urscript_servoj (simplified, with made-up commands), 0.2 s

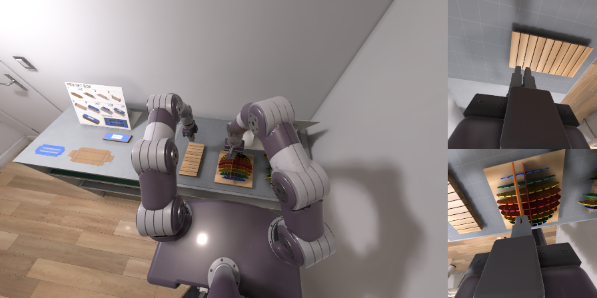R joints -30 42 15 93 0 30 30, 430 22 170, 0 0 -100, -1 -100 0, 1. L joints 11 50 24 67 -1 39 -101, 535 287 136, 1 1 -100, -100 1 -1, 8. Torso joints 890. Base. Camera 13 12 872, 54 8 -84, 15 -99 0
right: servoj([-0.5176, 0.7261, 0.2589, 1.6279, 0.0022, 0.5285, 0.5293])
right: rq_move(252)
left: servoj([0.1976, 0.8652, 0.4139, 1.1777, -0.0149, 0.6754, -1.7639])
left: rq_move(233)
set_torso([0.890])
set_base([0.000, 0.000, 0.0000])

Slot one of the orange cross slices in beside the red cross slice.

right: servoj([-0.5181, 0.7459, 0.2702, 1.6209, 0.0023, 0.5029, 0.5297])
right: rq_move(255)
left: rq_move(230)
